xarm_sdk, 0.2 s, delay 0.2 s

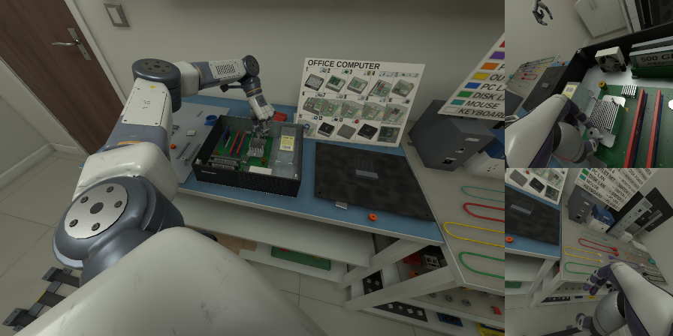R 421 -270 186, 0 0 -100, 100 0 0, 37, tips 15 20 124, 24 73 125, 6 73 125, -10 40 66, -22 39 60. L 537 453 65, 0 1 -100, 13 99 1, 4, tips 13 -33 124, 16 -61 125, 7 -44 67, -10 -40 59, -21 -40 54. Base. Head 45 48. Camera 106 56 507, 47 48 -74, 71 -70 0
right.set_servo_cartesian([421.1, -269.7, 186.3, -179.8, 0.0, 90.0])
right.set_gripper_position(331)
right.move_thumb(14.5, 20.4, 124.0)
right.move_index(23.9, 72.6, 125.2)
right.move_middle(6.4, 72.9, 125.1)
right.move_ring(-9.9, 40.0, 66.0)
right.move_little(-21.6, 39.0, 59.6)
left.set_servo_cartesian([537.5, 452.7, 64.7, 179.4, -0.3, 172.4])
left.set_gripper_position(37)
left.move_thumb(13.2, -33.4, 123.8)
left.move_index(15.8, -61.5, 124.9)
left.move_middle(6.6, -43.7, 67.0)
left.move_ring(-9.8, -40.0, 59.2)
left.move_little(-21.3, -40.2, 53.7)
base.move(0.0, 0.0, 0.0)
head.move(45.2, 48.0)

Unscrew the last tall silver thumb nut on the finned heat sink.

right.set_servo_cartesian([421.2, -269.5, 186.3, -179.8, 0.1, 90.0])
right.set_gripper_position(332)
right.move_thumb(14.6, 20.3, 124.0)
right.move_index(23.7, 72.8, 125.0)
right.move_middle(6.4, 73.1, 125.2)
right.move_ring(-10.0, 40.2, 65.5)
right.move_little(-21.3, 39.1, 59.3)
left.set_servo_cartesian([536.7, 452.7, 64.8, 179.7, 0.2, 225.3])
left.set_gripper_position(0)
left.move_thumb(16.7, -47.2, 119.4)
left.move_index(17.3, -49.5, 120.5)
left.move_middle(6.6, -43.7, 63.4)
left.move_ring(-9.8, -41.0, 57.1)
left.move_little(-21.4, -41.5, 51.3)
base.move(-0.2, 0.1, 0.0)
head.move(45.1, 48.0)
